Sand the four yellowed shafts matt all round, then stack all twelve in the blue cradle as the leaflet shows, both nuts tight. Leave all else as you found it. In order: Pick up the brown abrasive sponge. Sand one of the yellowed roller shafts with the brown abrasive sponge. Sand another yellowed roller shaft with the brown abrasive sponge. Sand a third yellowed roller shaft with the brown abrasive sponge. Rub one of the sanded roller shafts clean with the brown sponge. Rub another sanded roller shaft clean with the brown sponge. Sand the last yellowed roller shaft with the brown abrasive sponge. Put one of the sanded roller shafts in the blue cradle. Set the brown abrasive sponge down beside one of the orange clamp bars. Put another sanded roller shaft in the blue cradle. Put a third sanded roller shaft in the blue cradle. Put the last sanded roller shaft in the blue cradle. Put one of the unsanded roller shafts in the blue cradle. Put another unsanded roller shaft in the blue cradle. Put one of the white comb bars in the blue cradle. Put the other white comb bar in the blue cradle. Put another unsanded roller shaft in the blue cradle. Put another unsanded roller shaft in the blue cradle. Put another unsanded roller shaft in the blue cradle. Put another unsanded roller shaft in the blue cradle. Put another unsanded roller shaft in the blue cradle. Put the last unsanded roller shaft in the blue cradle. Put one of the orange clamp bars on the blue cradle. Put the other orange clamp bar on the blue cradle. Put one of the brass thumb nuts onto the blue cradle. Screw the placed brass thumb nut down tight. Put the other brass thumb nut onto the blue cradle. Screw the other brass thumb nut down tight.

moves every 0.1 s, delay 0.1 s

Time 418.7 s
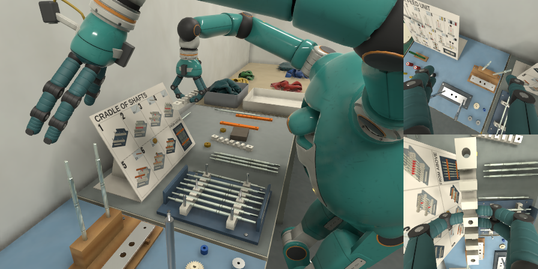C526 R491579467500600501593500464016t500483629i512516630m488516630e539521524 L452539341448585496500505600126t500575646i512426646m488426646e549506317

R506505457e488499472
R506514461e489502474
R505524465e489507476
R504533469
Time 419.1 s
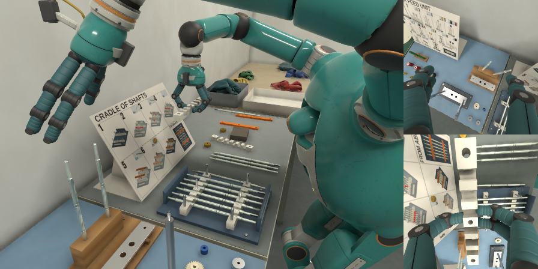C526 R494583446500600500593500464016t500482629i512516630m488516630e532522509 L452539341448585496500505600126t500575646i512426646m488426646e550506317

R504535471
R504536472
R504537472
R504536472e492517475
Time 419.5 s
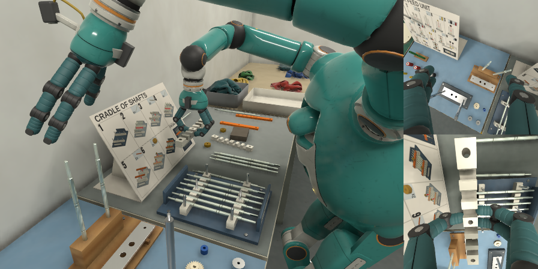C526 R496599433501600500593499464016t500482629i512516630m488516630e527530499 L452539341448585496500505600126t500575646i512426646m488426646e550506317

R504536472500500501500
R504535473
R504533475
R503523482
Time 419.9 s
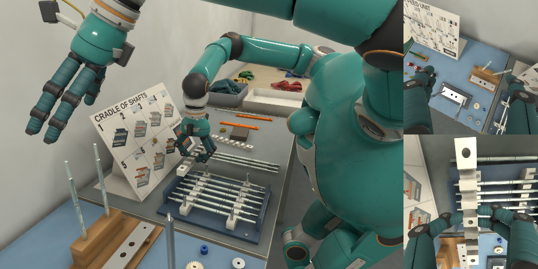C526 R498613423500600500593500464016t500482629i512516630m488516630e525536490 L452539341448585496500505600126t500575646i512426646m488426646e550506317

R502515489
R501507495
hold
hold
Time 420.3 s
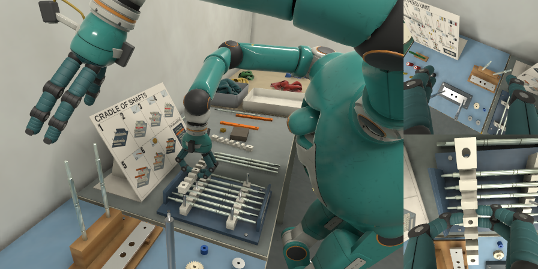C526 R499620417500600500593500464016t500482629i512516630m488516630e524542485 L452539341448585496500505600126t500575646i512426646m488426646e550506317

hold
hold
R501504500501501499500
R503509500502501498500
R503511501
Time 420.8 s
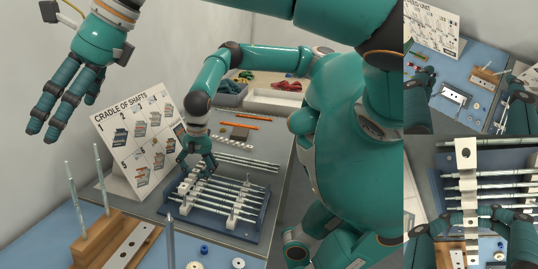C526 R500622417502600502593499463016t500482629i512516630m488516630e524543484 L452539341448585496500505600126t500575646i512426646m488426646e550506317

R501509500e500502497
R500507500
R500504500
hold
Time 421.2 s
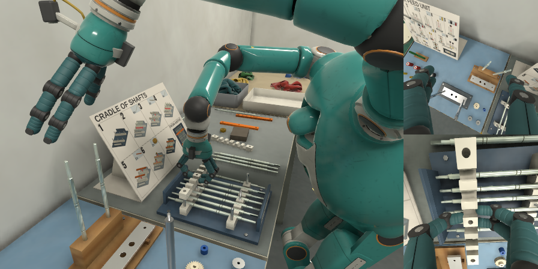C526 R500625417502600502593499463016t500482629i512516630m488516630e524544483 L452539341448585496500505600126t500575646i512426646m488426646e550506317

hold
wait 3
R500502500
R500505500
R500509500
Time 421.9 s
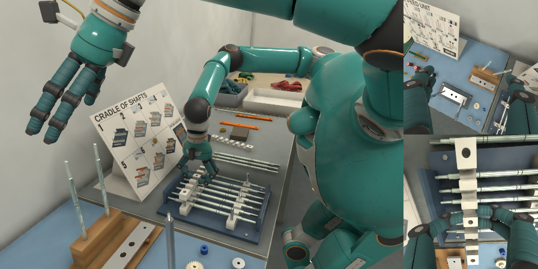C526 R500626417502600502593499463016t500482629i512516630m488516630e524545483 L452539341448585496500505600126t500575646i512426646m488426646e550506317

R500512500
R500513500
R500512500
R500509500
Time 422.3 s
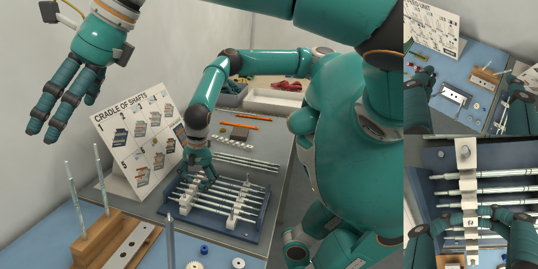C526 R500632417502600502593499463016t500482629i512516630m488516630e524548482 L452539341448585496500505600126t500575646i512426646m488426646e550506317

R500505500
R500502500
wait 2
Rt500509496i500492497m500491496
Rt500501500i500499500m500499500
Rt500498500i500501500m500501500
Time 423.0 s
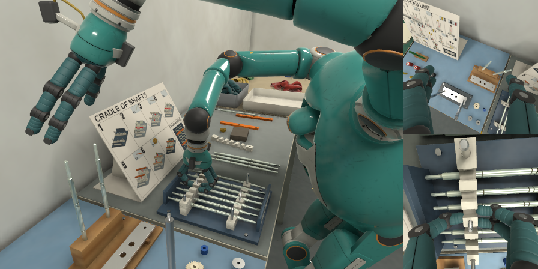C526 R500633417502600502593499463017t500482629i512516630m488516630e524549482 L452539341448585496500505600126t500575646i512426646m488426646e550506317

Rt500497500i500503500m500503500
Rt500497500i500504500m500504500
Rt500495500i500506500m500506500
hold
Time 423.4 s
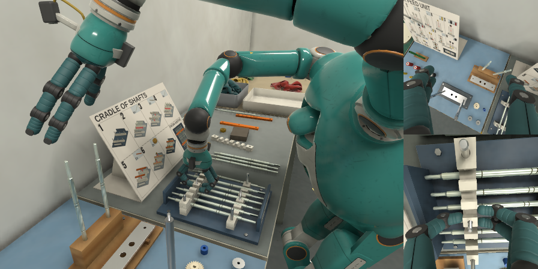C526 R500633417502600502593499463025t500478629i512520630m488520630e524549482 L452539341448585496500505600126t500575646i512426646m488426646e550506317

Rt500497500
Rt500499500
hold
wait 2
R500494500m500501500
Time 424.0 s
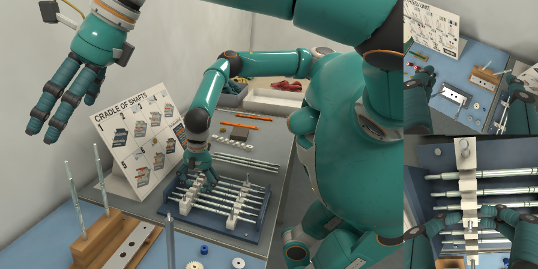C526 R500633417502600502593499463031t500475629i512523630m488523630e524549482 L452539341448585496500505600126t500575646i512426646m488426646e550506317

R500487500
R500475500
R501468502500501499500t500499500i500501500e501478505
R504470515500508500500
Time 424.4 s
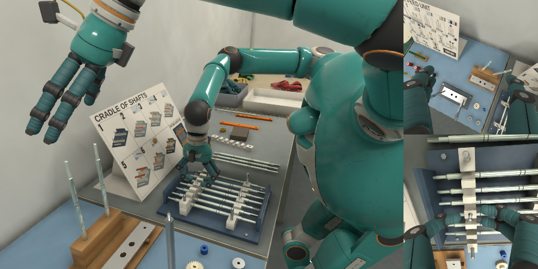C526 R500623417502600502593499462031t500475629i512523630m488524630e524543484 L452539341448585496500505600126t500575646i512426646m488426646e550506317

R509479531500516500500
R512490546500523500500
R514497555500528500500e509486552
R515500558500530500500e514486554
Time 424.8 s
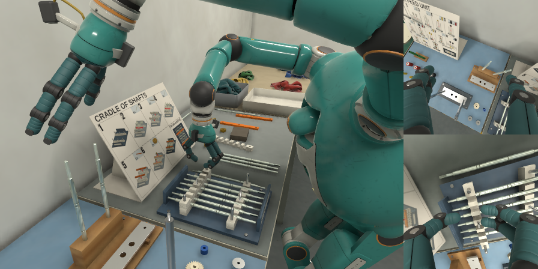C526 R505618436501600501576500435032t500474629i512524630m488524630e526536503 L452539341448585496500505600126t500575646i512426646m488426646e550506317

R516500558500531500500e518488553
R516499559500531500500e523490553
R516501559500530500500e527492552
R515500559500530500500e531492549
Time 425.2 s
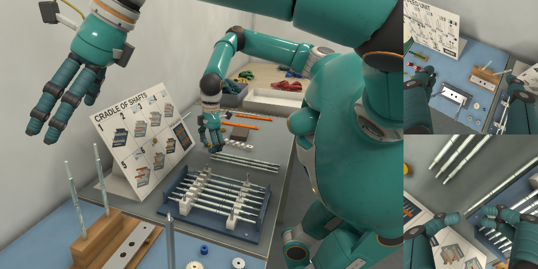C526 R511617461500600501539500408033t500474629i512524630m488524630e536531526 L452538341448585496500505600126t500575646i512426646m488426646e550506317

R516501559500531500500e534496546
R515501559500531500500e538497544
R516504559500530500500e541499541
R515510558500529500500e541502536
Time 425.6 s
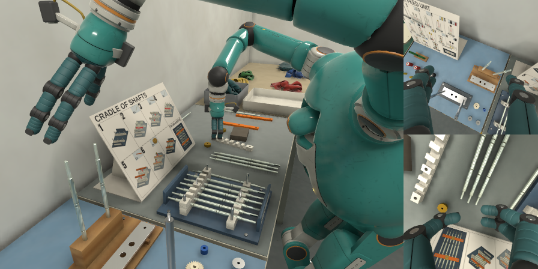C526 R517618487500600500494500400033t500474629i512524630m488524630e553529546 L452539341448585496500505600126t500575646i512426646m488426646e550506317

R515514556500529500500e540504531
R515518553500527500500e537505525
R513519548500524500500
R509514536501518500500
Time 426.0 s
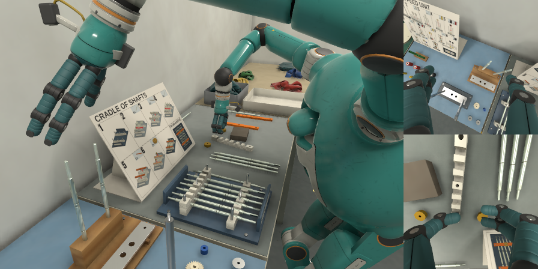C526 R523625510500600500455499411033t500474629i512524630m488524630e569531558 L452538341448585496500505600126t500575646i512426646m488426646e550506317

R506510523501512500500
R502504511
R500501503500502500500
hold
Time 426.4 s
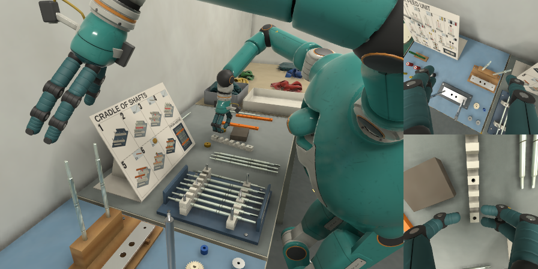C526 R524628516500600500445500417033t500474629i512524630m488524630e573532560 L452539341448585496500505600126t500575646i512426646m488426646e550506317

hold
hold
R500504499
R500509498
R499517498
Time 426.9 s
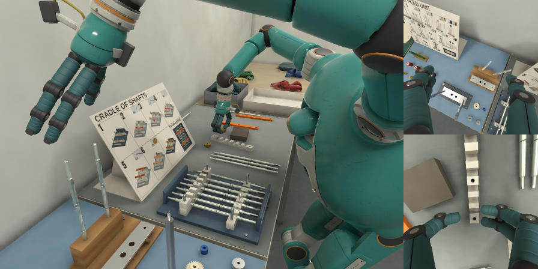C526 R524630515500600500445500417033t500474629i512524630m488524630e572533559 L452539341448585496500505600126t500575646i512426646m488426646e549506317

R498523497
R498523497
R499520498
R499515499
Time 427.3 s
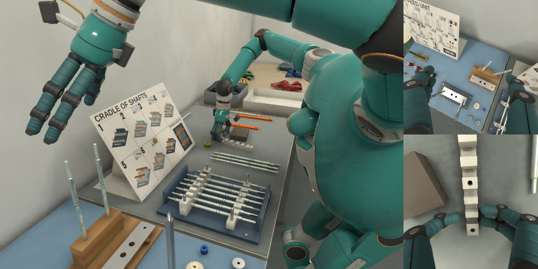C526 R524638514500600500444500417033t500474629i512524630m488524630e568537558 L452539341448585496500505600126t500575646i512426646m488426646e549506317

R500509500
R500504500
hold
Ri500501501
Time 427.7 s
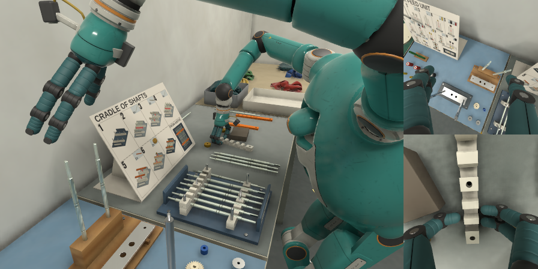C526 R524642514500600500444500417032t500474629i512524630m488524630e566539558 L452539341448585496500505600126t500575646i512426646m488426646e549506317

Rt500505501i500497501m500496501
Ri500496501
Rt500505500i500495500m500495500
Rt500503500i500495500m500495500
Rt500502500i500495500m500495500
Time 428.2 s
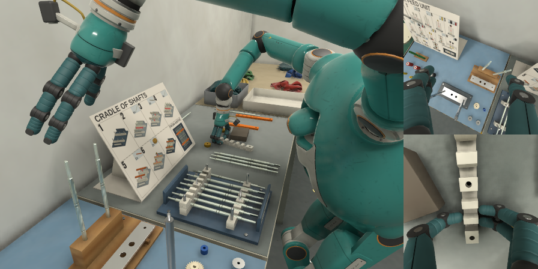C526 R524642514500600500444500417024t500479630i512520630m488520631e566539558 L452539341448585496500505600126t500575646i512426646m488426646e549506317

Rt500502500i500495500m500495500
Rt500503500i500495500m500495500
Rt500502498i500498499m500497499
Rt500510494i500492496m500492496
Rt500516489i500487492m500487492
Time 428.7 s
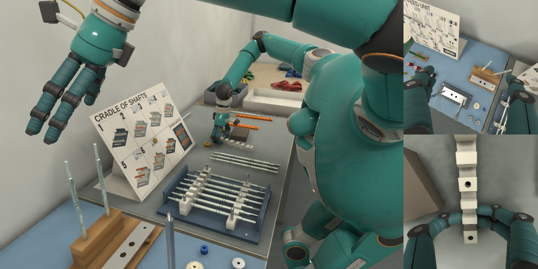C526 R523642514500600500444500417019t500480630i512516631m488516631e566539558 L452539341448585496500505600126t500575646i512426646m488426646e549506317

Rt500518488i500485491m500485491
Rt500519489i500484492m500484491
Rm500484492
hold
